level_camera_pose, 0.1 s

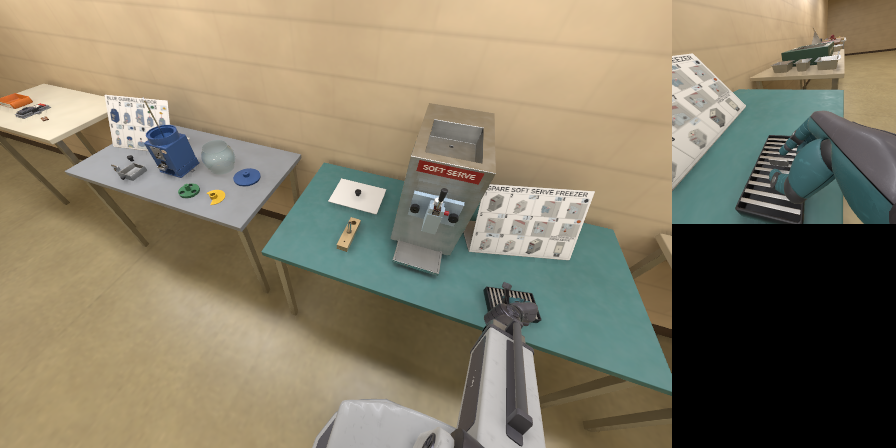R 617 862 416, 20 68 70, 96 -1 -26, 8, tips 15 29 121, 16 68 123, 7 36 87, -9 32 78, -19 33 71. Base. Head 21 48. Camera 961, 0 75 66, 100 0 0
R654715354520568570596499474008t500500500i500500500m500500500r500500500l500500500 B500500500 E500500

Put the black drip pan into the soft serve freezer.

R662719347513573567598500480010t500499500l500500501
